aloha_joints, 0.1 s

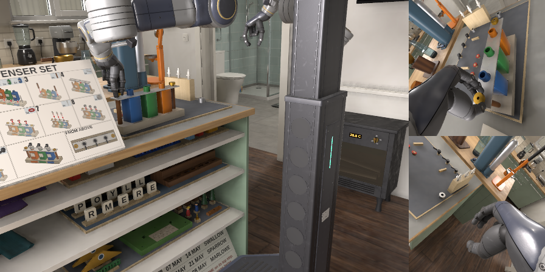R joints 92 70 -57 113 84 -90 -2, 387 -374 1147, 0 0 -100, 97 26 0, 34, tips 15 22 124, 24 72 126, 6 71 125, -10 40 66, -21 39 59. L joints 85 85 -96 101 107 -54 -42, 438 309 1030, 3 0 -100, -65 76 -1, 17, tips 15 -27 124, 24 -58 126, 7 -61 124, -10 -43 56, -22 -42 51. Torso joints 661. Base. Camera -580 916 1247, 67 -67 -32, -71 -70 -3
[1.478, 1.487, -1.668, 1.763, 1.871, -0.945, -0.729, 0.18, 0.015, -0.027, 0.124, 0.024, -0.058, 0.126, 0.007, -0.061, 0.124, -0.010, -0.043, 0.056, -0.022, -0.042, 0.051, 1.608, 1.222, -0.989, 1.973, 1.461, -1.579, -0.041, 0.36, 0.015, 0.022, 0.124, 0.024, 0.072, 0.126, 0.006, 0.071, 0.125, -0.010, 0.040, 0.066, -0.021, 0.039, 0.059, 0.661, 0.000, 0.000, 0.000]

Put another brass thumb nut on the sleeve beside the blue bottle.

[1.475, 1.488, -1.670, 1.765, 1.869, -0.946, -0.722, 0.21, 0.015, -0.025, 0.124, 0.024, -0.060, 0.126, 0.007, -0.063, 0.124, -0.010, -0.043, 0.055, -0.022, -0.042, 0.050, 1.608, 1.222, -0.989, 1.972, 1.461, -1.579, -0.041, 0.36, 0.015, 0.022, 0.124, 0.024, 0.072, 0.126, 0.006, 0.071, 0.125, -0.010, 0.040, 0.066, -0.021, 0.039, 0.058, 0.661, 0.000, 0.000, 0.000]
